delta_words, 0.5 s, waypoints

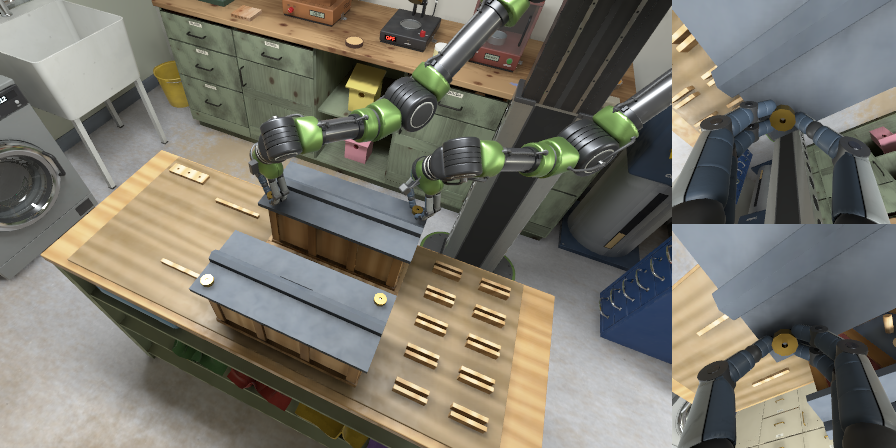R -139 720 664, 0 100 -1, 65 -1 -76, 18, tips 0 -19 144, 12 17 146, -12 16 145. L 239 719 627, 1 100 -1, -51 1 86, 18, tips 0 18 144, 12 -17 146, -12 -16 146. Base. Camera 936, 3 78 62, 100 -4 0

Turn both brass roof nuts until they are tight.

R away 1 cw 24 open 4t500499500i500501500m500502500 L left 1 tipaway 1 cw 23 open 3t500501500i500498500m500498500 B500500500
